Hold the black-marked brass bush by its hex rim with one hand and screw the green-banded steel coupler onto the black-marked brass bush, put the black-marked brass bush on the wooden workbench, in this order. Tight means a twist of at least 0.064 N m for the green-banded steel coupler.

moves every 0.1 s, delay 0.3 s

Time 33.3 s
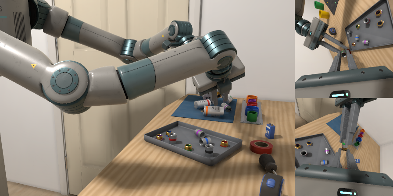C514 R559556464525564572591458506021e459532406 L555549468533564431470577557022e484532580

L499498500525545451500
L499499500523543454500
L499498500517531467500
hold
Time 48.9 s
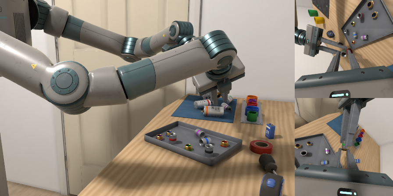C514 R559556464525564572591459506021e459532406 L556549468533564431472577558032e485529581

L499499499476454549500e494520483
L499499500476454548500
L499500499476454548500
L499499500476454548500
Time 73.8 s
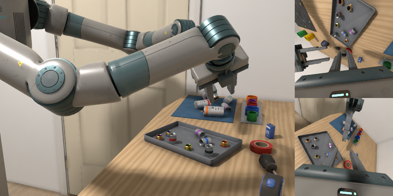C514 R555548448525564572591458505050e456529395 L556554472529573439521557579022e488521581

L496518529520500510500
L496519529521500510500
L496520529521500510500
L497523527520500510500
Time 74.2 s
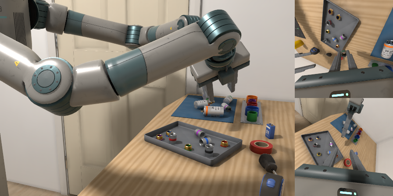C514 R554546444525564572591458505050e456529394 L555560481521587456516541590022e491515578

L497527524519500509500
L497531519516500508500
L497534513514500506500
L498533508510500504500
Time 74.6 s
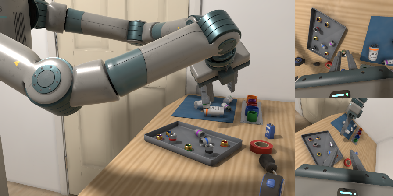C514 R554546444525564572591458505050e456529394 L554567490510597478512520597022e493510570

L498529503507500503500
L499522501505500501500
L499515500
L499508500
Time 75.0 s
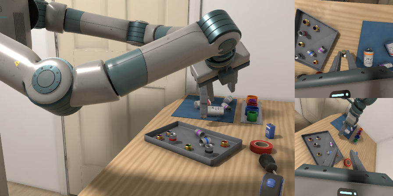C514 R554546444525564572591458505050e456529394 L554579495501600495511504599022e494511561

hold
L499500500500500500500
hold
hold
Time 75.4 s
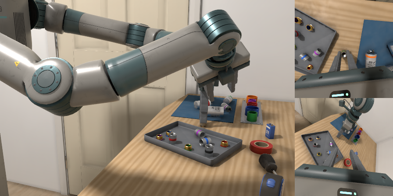C514 R554546444525564572591458505050e456529394 L554585496500600500511500599022e494513557

hold
L499499500500500500528
hold
hold
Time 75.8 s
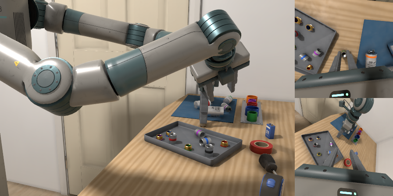C514 R554546444525564572591458505050e456529394 L554585496500600500511500599022e494513557

L499499501
L499493501
L499482501
L498468502497500499500
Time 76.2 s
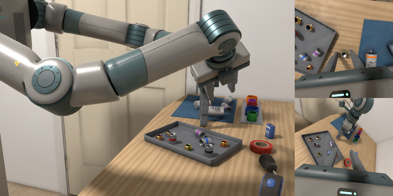C514 R554546444525564572591458505050e456529394 L554585496500600500511500599050e494513556

L497457504494500497500
L495454508489500495500
L494456510485500493500
L494461511483500492500
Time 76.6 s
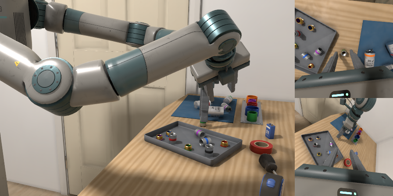C514 R554546444525564572591458505050e456529394 L554581496500600500511500599050e494511558

L494467511482500492500
L494472510484500492500
L494477509486500494500
L495483506490500495500
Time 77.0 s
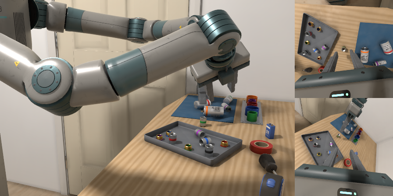C514 R554546444525564572591458505050e456529394 L553566498508599485512514598050e493507574

hold
L498495500497500499500
L499498499
hold
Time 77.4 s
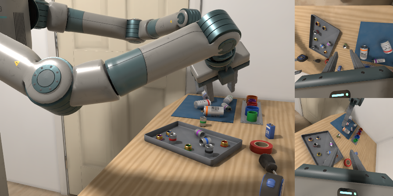C514 R554546444525564572591458505050e456529394 L551558502516594468514530595050e489509589

hold
hold
hold
hold
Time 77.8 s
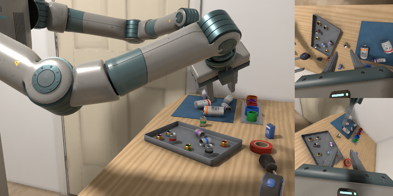C514 R554546444525564572591458505050e456529394 L551557502516593466514532594050e488509591

hold
hold
hold
hold
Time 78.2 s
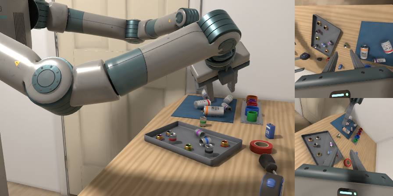C514 R554546444525564572591458505050e456529394 L551557502516593466514532594050e488509591

hold
hold
hold
hold
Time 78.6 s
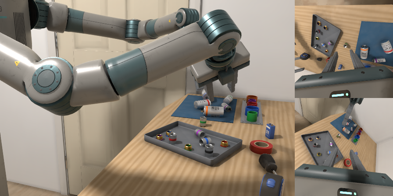C514 R554546444525564572591458505050e456529394 L551557502516593466514532594050e488509591

done
